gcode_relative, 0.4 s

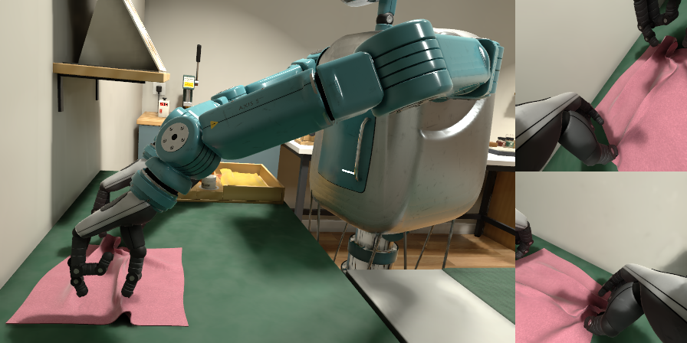R 632 54 843, 6 30 -95, 97 -26 -2, 27, tips 15 17 124, 15 76 125, 7 43 74. L 660 247 841, 3 16 -99, -97 26 1, 27, tips 15 -18 124, 15 -76 125, 6 -43 75. Base. Camera 670 761 1131, -38 -90 -22, -92 37 9

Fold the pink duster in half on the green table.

T1 G91 G1 X-23.6 Y9.9 Z-2.0 A-1.3 B0.5 C0.6 S22.2
T1 M100 (thumb) -0.2 3.3 0.0
T1 M100 (index) 0.0 -2.6 0.0
T2 G91 G1 X-22.5 Y6.4 Z-2.0 A-1.2 B0.3 C0.9 S18.5
T2 M100 (thumb) 0.4 -4.6 -0.5
T2 M100 (index) 0.5 4.5 -0.5
T2 M100 (middle) 0.0 -0.1 -2.0
